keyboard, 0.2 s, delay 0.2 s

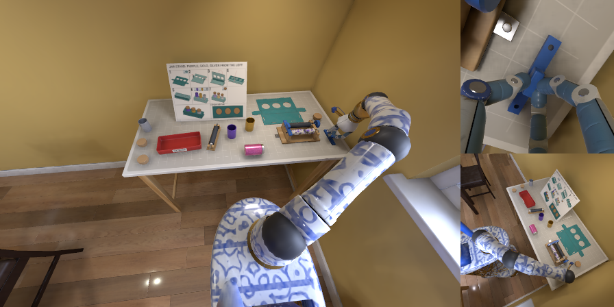R 554 617 561, -3 98 21, 100 1 9, 4, tips 0 -16 146, 5 5 145, -4 5 146. Base. Camera 644, 0 82 58, 100 0 0

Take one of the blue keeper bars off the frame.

> x1 thumb 0 -20 16 index 20 13 26 middle -21 13 27
